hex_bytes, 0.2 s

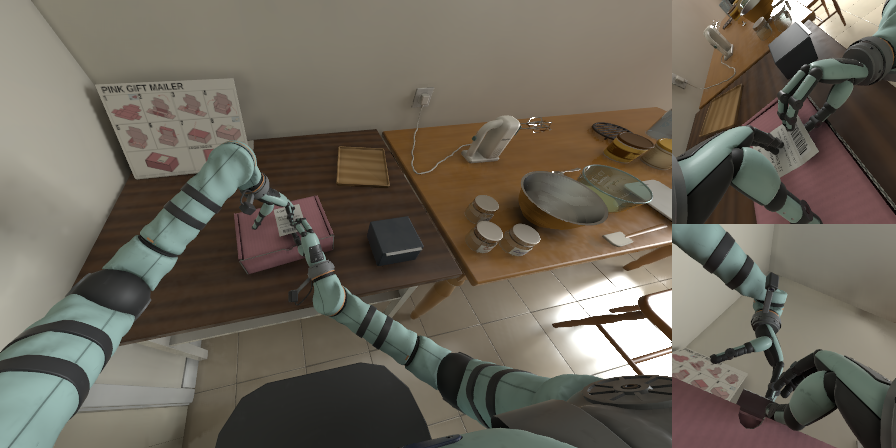R -94 477 347, -57 28 77, 9 -92 39, 17, tips 12 24 104, 18 54 105, 4 54 105. L -151 474 368, -26 95 -17, -79 -31 -53, 81, tips 13 11 103, 18 -89 104, 4 -89 105. Base. Head -11 43. Camera 581, 2 79 61, 100 -3 0

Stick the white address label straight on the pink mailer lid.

8097F97EC800800800C8080280C8058008008008008008008008008008008008000008008008008008008007FF8007F3800800800800800
